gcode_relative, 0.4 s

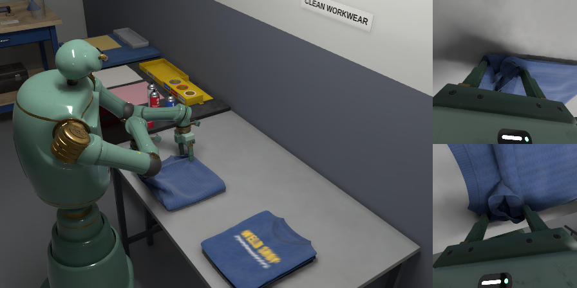R 290 102 33, 6 -15 -99, 37 -91 16, 75. L 494 183 32, 6 -16 -99, 37 -91 17, 75. Base. Camera 272 -1483 1194, 18 82 -55, 98 -20 3

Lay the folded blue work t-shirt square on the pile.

T1 G91 G1 X-1.8 Y3.9 Z-4.5 A0.0 B0.1 C0.0 S59.4
T2 G91 G1 X-0.8 Y3.9 Z-4.6 A0.3 B0.1 C0.0 S59.5
